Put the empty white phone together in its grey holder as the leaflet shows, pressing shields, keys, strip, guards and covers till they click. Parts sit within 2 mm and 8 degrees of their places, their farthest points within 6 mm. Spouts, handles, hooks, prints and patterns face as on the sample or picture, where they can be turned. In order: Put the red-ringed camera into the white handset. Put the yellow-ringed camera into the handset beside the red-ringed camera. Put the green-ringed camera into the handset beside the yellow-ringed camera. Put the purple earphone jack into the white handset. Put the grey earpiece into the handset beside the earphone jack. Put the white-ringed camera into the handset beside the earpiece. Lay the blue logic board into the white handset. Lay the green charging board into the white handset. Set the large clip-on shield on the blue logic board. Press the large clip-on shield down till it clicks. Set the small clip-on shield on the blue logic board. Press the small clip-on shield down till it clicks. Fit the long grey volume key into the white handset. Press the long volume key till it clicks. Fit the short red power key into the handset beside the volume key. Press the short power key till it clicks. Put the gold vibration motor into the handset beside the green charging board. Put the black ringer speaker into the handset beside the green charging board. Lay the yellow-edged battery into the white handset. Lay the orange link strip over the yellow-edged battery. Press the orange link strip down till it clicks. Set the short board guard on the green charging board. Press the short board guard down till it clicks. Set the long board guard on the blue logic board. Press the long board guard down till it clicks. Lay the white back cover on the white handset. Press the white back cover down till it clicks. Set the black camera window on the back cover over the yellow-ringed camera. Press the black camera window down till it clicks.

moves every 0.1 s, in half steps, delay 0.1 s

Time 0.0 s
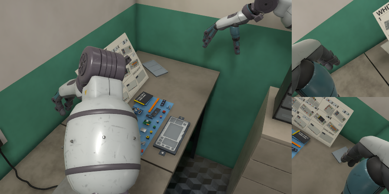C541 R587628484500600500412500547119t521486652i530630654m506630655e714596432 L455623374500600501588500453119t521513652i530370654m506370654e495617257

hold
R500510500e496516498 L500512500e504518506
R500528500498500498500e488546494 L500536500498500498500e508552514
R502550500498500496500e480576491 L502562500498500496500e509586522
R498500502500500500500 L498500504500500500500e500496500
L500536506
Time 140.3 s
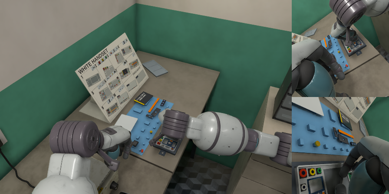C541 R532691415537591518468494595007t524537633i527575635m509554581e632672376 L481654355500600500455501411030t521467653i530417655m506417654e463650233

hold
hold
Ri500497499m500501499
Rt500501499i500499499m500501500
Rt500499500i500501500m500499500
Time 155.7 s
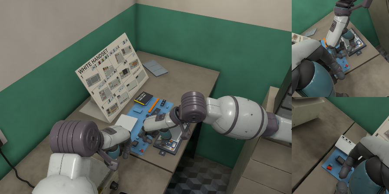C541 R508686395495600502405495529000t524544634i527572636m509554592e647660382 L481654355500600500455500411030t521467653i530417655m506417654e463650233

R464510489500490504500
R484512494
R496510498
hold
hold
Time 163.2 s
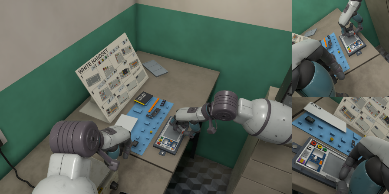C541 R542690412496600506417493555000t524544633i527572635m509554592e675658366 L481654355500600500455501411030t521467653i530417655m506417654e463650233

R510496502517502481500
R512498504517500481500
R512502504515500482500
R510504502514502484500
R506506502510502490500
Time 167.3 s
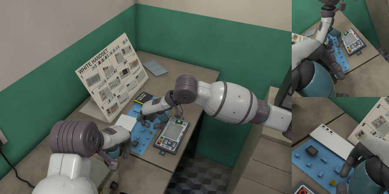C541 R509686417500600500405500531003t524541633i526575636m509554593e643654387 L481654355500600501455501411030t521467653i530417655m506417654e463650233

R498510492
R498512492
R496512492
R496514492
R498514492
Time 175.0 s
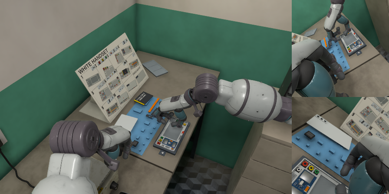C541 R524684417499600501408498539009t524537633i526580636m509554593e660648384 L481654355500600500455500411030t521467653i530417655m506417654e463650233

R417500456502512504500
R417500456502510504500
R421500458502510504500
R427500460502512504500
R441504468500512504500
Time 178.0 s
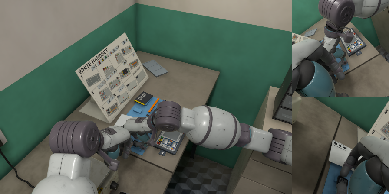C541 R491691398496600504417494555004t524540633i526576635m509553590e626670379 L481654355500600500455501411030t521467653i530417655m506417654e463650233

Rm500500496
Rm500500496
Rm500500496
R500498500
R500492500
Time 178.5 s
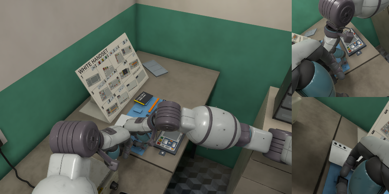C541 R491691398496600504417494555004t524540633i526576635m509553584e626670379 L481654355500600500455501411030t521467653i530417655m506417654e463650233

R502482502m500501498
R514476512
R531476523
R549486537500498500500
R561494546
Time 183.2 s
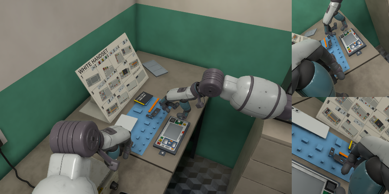C541 R533684435495600503415494552019t524530635i525586635m509554593e666646382 L481654355500600501455501411030t521467653i530417655m506417654e463650233

R448498562500504498500i498507505
R440500568500504498500
R438498570498504498500
R438498568t499499501
R438498568500502498500
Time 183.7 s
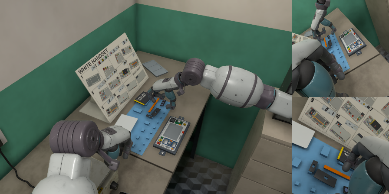C541 R518684451497600501416497554033t523521638i523595640m509554593e649644392 L481654355500600500455500411030t521467653i530417655m506417654e463650233

R438500568500504498500t501500500
R440500566t501500500
R448502556502502498500
R457502545502504498500
R473506531
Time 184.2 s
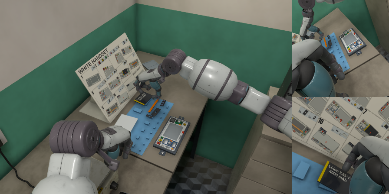C541 R504684467500600500417500556033t523521639i523595640m509554593e624647396 L481654356500600500455500411030t521467653i530417655m506417654e463650233

R486510514
R496508504
R500506500500500500500
hold
hold
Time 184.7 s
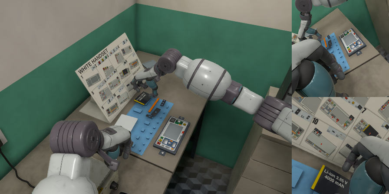C541 R501685470500600500418500557033t523521639i523595640m509554593e618648396 L481654355500600501455500411030t521467653i530417655m506417654e463650233

R496504494
R494510492
R494514490
R496514492
R496514494
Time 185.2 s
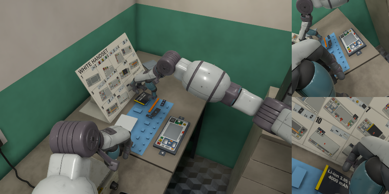C541 R500687469500600500418500557033t523521639i523595640m509554593e618649396 L481654355500600500455501411030t521467653i530417655m506417654e463650233

R498514496
R498512498
R500508498
hold
hold
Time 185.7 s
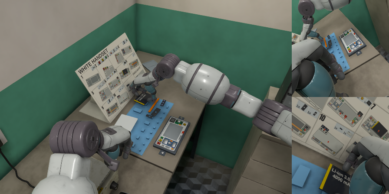C541 R499690468500600500418500557033t523521639i523595640m509554593e618650395 L481654355500600501455501411030t521467653i530417655m506417654e463650233

hold
Rt500503499i500497499m500500499
Rt500504499i500496499m500500497
Rm500500496
Rm500500496
Rm500500497
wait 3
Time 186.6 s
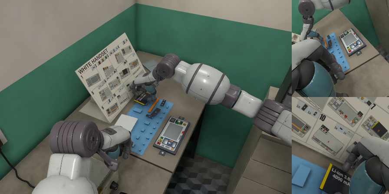C541 R499690468500600500418500557031t523522638i524594640m509554587e618650395 L481654355500600501455501411030t521467653i530417655m506417654e463650233

hold
R500500500
R500490500
R506482492
R515478474500496500500t501503499i500497499m500500499
R529482453t501504499i501496499m500500498
R540490435500496500500i501495499m500500498
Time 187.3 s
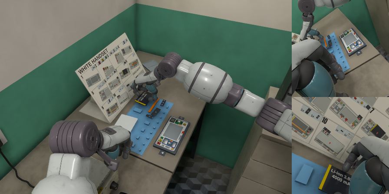C541 R501687464500600500417500556031t523523638i524594640m509554587e621649395 L481654356500600500455501411030t521467653i530417655m506417654e463650233

R548496423500496500500t500505499m500501497
R549500412498494500500t500506499i500494498
R551500410498494500500t500507499m500501497
R553502410i501493498e583486481
R553502410498496500500t500508498i501492498m500500498e579486478
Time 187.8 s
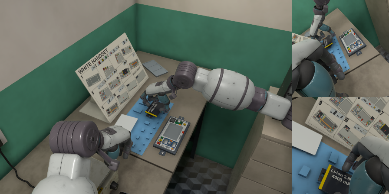C541 R514686443500600501415499553032t524523638i524594640m509555582e642646393 L481654355500600501455501411030t521467653i530417655m506417654e463650233

R553502410498494498500e575484476
R551498414498494498500t500509498i501491498m500500498
R548500421
R538502433498496500500
R530504449498494500500
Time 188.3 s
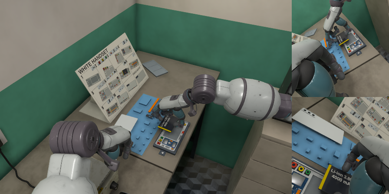C541 R528686421500600501413499550032t523523638i524594640m509555580e661643386 L481654355500600501455501411030t521467653i530417655m506417654e463650233

R521508465
R510510484
R502508494
R500504500498500498500
hold
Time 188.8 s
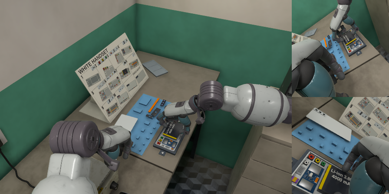C541 R531688415500600500412500548031t523523638i524594640m509555580e667644382 L481654355500600501455501411030t521467653i530417655m506417654e463650233

hold
hold
R502500502496500504500
R502504504488498508500
R502508504486498510500
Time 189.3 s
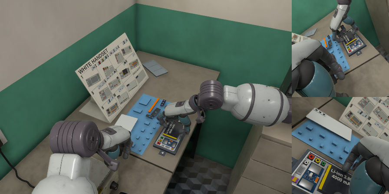C541 R532688415498600498412500547031t523523638i524594640m509555580e667644382 L481654355500600501455501411030t521467653i530417655m506417654e463650233

R502508502
R500506500
hold
hold
hold
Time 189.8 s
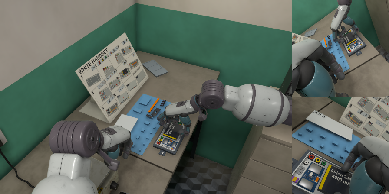C541 R532689415495600493412499547031t523523638i524594640m509555580e668646380 L481654355500600501455501411030t521467653i530417655m506417654e463650233

hold
R502500500498500500500
R502500498
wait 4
Rt501504499i501496499m500500499
Rt500499500i500499500m500500501
R500496500t500499501i500501501m500500501
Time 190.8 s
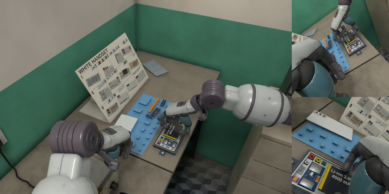C541 R532689415495600492412499547032t523523638i524594640m509555580e669646380 L481654355500600500455501411030t521467653i530417655m506417654e463650233

R500488500t498499502i499501502m500500501
R502480504t499499503m500500502
R506478510t500498502i500501501m500499506
R506484512i500501501m500499509
R506494512m500499508
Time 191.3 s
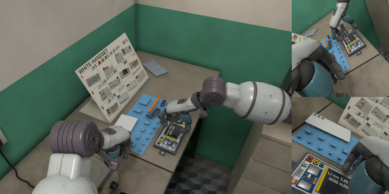C541 R532686416495600492412499547034t523521641i523595642m509555583e669644381 L481654355500600501455501411030t521467653i530417655m506417654e463650233

R504500510i500501500m500500506
hold
Rm500500502
hold
hold
R500492502t501503494i501497495
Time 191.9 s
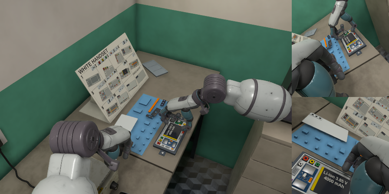C541 R533685418495600492412499547035t523520641i523596642m509554592e669644381 L481654355500600501455501411030t521467653i530417655m506417654e463650233

R496486508t501507492i502494493
R489486524502502498500t501509493i502491494
R479492543502504498500t500510497i501490497
R472496563504504498500i501490500
R466500573504504498500t500505500i501490500
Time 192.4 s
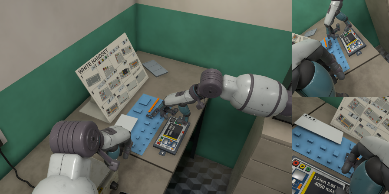C541 R530682424496600493412500548018t524531633i525585635m509554592e666641385 L481654355500600501455500411030t521467653i530417655m506417654e463650233

R464500577504504498500t500504500
R462500577504504498500t500506500i500495500
R462498577506504498500t500508500i500496500
R462498579506504498500t500497500i500499500
R464500577506506498500t501499499i501496499m500500498
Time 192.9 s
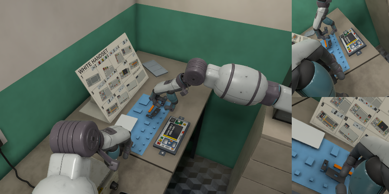C541 R521682444498600496414501551005t524539633i527575635m509554592e652639393 L481654355500600500455500411030t521467653i530417655m506417654e463650233

R466504571t500499500i500499500m500500501
R474514553506504500500t500503500
R483524535506504498500t500505500
R492524516t500502500i500499500
R498516506t500504498i501496498m500500497
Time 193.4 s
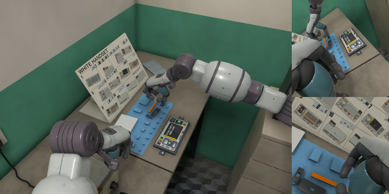C541 R514686459501600499416501554003t524540633i527574635m509554593e638643396 L481654355500600500455500411030t521467653i530417655m506417654e463650233

Rt500502500i500501500m500501500
R500502498t500502500i500499500m499500500
Rt500501501i500502501m500500501
hold
hold
R498504496
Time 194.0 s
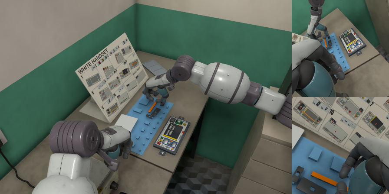C541 R514687459500600500416500554001t524543633i527573635m509554593e637644395 L481654355500600501455501411030t521467653i530417655m506417654e463650233

R496510494
R496512492500502500500
R496512492
R496512492
R496514494
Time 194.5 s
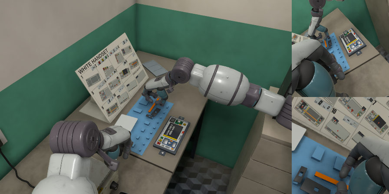C541 R513689457500600500417500555001t524543633i527574635m509554593e637645395 L481654355500600500455501411030t521467653i530417655m506417654e463650233

R498512496
R498510498
hold
hold
Rt500502500i500499500
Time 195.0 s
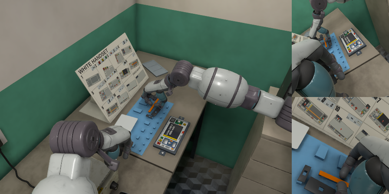C541 R512692456500600500417500555001t524543633i527574635m509554593e637646394 L481654355500600500455501411030t521467653i530417655m506417654e463650233

Rt500505500i500495500
hold
Rt499504500i500495500
Rt500500499i500499499
Rt500502498i500498498m500500498
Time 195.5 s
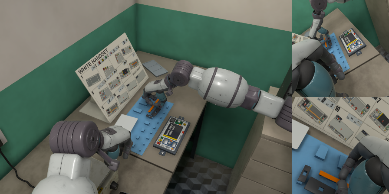C541 R512692456500600500417500555000t524547634i527569636m509554593e637646394 L481654355500600501455501411030t521467653i530417655m506417654e463650233

Rm500499496
Ri500497499
Rm500500496
Rm500500496
Rt500503499m500500496
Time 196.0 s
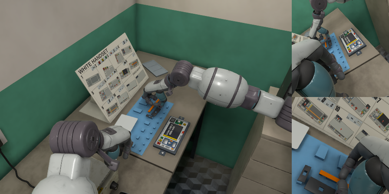C541 R512692456500600500417500555000t524547633i527569635m509554588e637646394 L481654355500600500455501411030t521467653i530417655m506417654e463650233

R500498500m500500496
R500492500
R502482498m500501497
R508472486
R515470470500498500500
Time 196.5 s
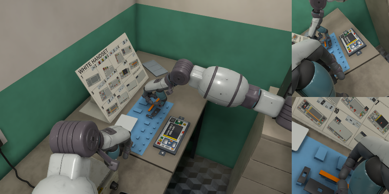C541 R512689456500600500417500555000t524547633i527569635m509554582e637646394 L481654355500600500455501411030t521467653i530417655m506417654e463650233

R528480447
R538492427500496500500
R543500415
R545500409
R545500409498498500500e567484478
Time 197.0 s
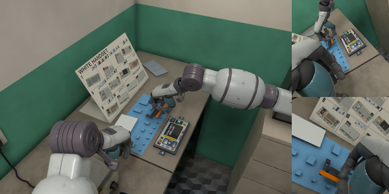C541 R521686439500600501415499553000t524547633i527569635m509555581e651640393 L481654355500600501455501411030t521467653i530417655m506417654e463650233

R543500409e563494472
R541502415498496498500
R538502425
R530510441
R521516459498498500500
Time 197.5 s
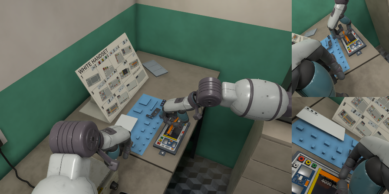C541 R532686418500600501414500552000t524547633i527569635m509555581e667638386 L481654355500600501455501411030t521467653i530417655m506417654e463650233

R509518480
R504516494
hold
hold
hold
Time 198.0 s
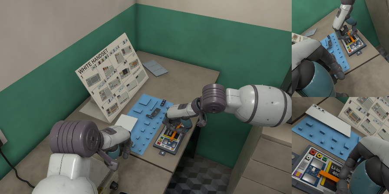C541 R534689414500600500414500551000t524547633i527569635m509555581e670641382 L481654355500600500455501411030t521467653i530417655m506417654e463650233

hold
R500504500498498500500
R498508500498496502500
R498508500500496502500
R500508500
hold
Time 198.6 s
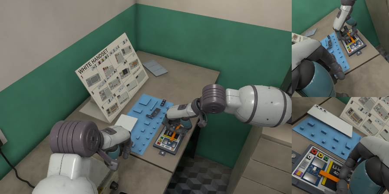C541 R534690414499600500413499549000t524547633i527569635m509555581e670641382 L481654355500600500455501411030t521467653i530417655m506417654e463650233

hold
Rm500501499
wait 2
Rm500500501
Rt500501499i500500499m500499505
Rt500498500i500502500m500500507
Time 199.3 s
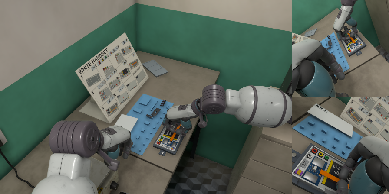C541 R534691414499600500413499549000t524547633i527569635m509555581e671641382 L481654355500600501455501411030t521467653i530417655m506417654e463650233

Ri500503500m500500508
Rt500497501m499500507
Rm499499505
R502498500t500495501i499503500
R504492500t500491501i499506500
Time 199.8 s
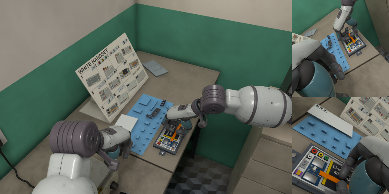C541 R534691414499600500413499549000t524545633i527572635m508554592e671641382 L481654355500600501455501411030t521467653i530417655m506417654e463650233

R510490498t500489501i499509500
R516492498i499508500
R520496497t500496499
R520500497500500498500t500499499
R518502497
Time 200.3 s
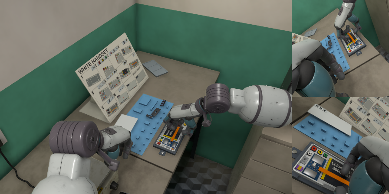C541 R538689413499600500413499549014t524533633i526582635m508554592e673641380 L481654355500600501455501411030t521467653i530417655m506417654e463650233

R514504498
R508508498
R504510498
R502514500
R500520500
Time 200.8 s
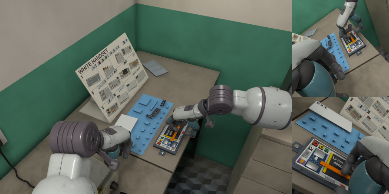C541 R540691413500600500413500549014t524533633i526582635m508554592e676641378 L481654355500600501455501411030t521467653i530417655m506417654e463650233

R500524500i500501501
R502528500
R504530498i499503503
R504530498i499503505
R504530498i498504506
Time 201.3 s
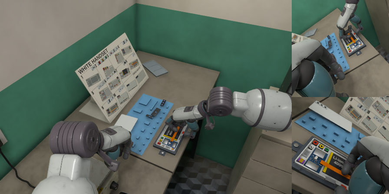C541 R540692413498600501413498549014t524533633i526581631m508554592e676643377 L481654355500600501455501411030t521467653i530417655m506417654e463650233

hold
Ri498505507
Ri498506508
Ri498507508
R504526498i498508509
R504520498
R504512498i498509508
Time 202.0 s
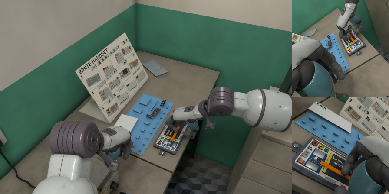C541 R540692413497600501413497549014t524533633i526581633m508554592e676643377 L481654355500600501455501411030t521467653i530417655m506417654e463650233

R504508498i498509508
R502498500t500498500i497511506
R500488502i498511505
R488482512
R471476525i499504500
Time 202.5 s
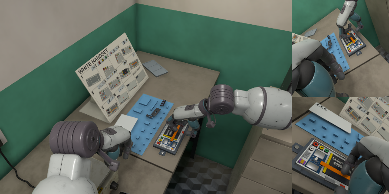C541 R540689413499600500413499549019t524532633i524589640m508554592e676642378 L481654355500600501455501411030t521467653i530417655m506417654e463650233

R455478539502500500500i501495495
R445490548i501493494e452458553
R440498552500498502500i501494496e448454556
R440498552
R444500552502500502500
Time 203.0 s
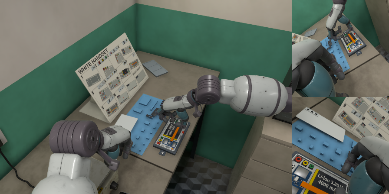C541 R529685423499600501412499548019t524531633i525586636m508554592e665632390 L481654355500600501455500411030t521467653i530417655m506417654e463650233

R441500550502500504500e436548508
R439502550e430560502
R441502548502498504500
R451502541
R465506529
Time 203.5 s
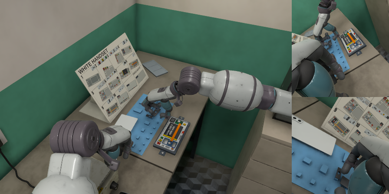C541 R513685436498600501412497548018t524531633i525585636m508554592e648641394 L481654355500600500455500411030t521467653i530417655m506417654e463650233

R480506515
R492506506
R500504502
hold
hold
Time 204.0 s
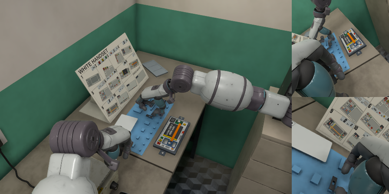C541 R508687440497600502412497547018t524531633i525585636m508554592e641644394 L481654355500600501455501411030t521467653i530417655m506417654e463650233

hold
R500502498
R498506496
R496508494
R496510494
R496510494
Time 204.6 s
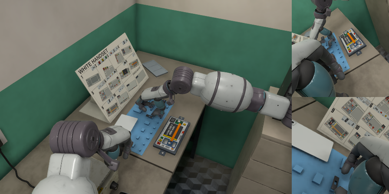C541 R507688439497600502412496547018t524531633i525585636m508554592e641645394 L481654355500600500455501411030t521467653i530417655m506417654e463650233

R496510494
R496510494
R498510494
R498510496
R498508500
